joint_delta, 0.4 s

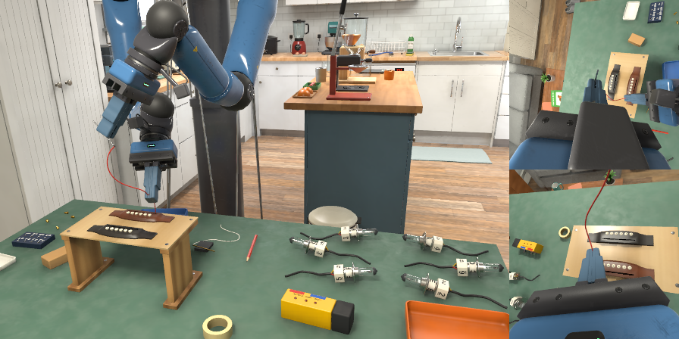R joints -34 7 99 -18 -64 -152, 566 39 998, 70 15 -70, 15 -99 -6, 0. L joints -11 34 95 26 -102 -79, 640 4 1162, 29 -50 -82, -92 10 -39, 1. Torso joints 790. Base. Camera 1351 414 1350, -92 -18 -34, -18 98 -3

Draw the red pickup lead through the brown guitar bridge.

L500500500500500500499 B500500500
